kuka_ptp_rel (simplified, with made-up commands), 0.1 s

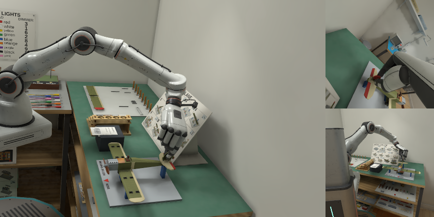R joints 49 46 67 -72 88 62, 381 -620 118, -25 6 -97, -56 -83 10, 0, tips 22 56 176, 23 75 178, 9 64 89, -15 61 79, -31 59 72. Torso joints 485. Base. Camera -599 -1291 793, 74 56 -38, 64 -75 16

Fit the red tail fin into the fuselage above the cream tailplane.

PTP_REL {A1 -0.01, A2 0.01, A3 0.03, A4 0.00, A5 -0.03, A6 0.05}
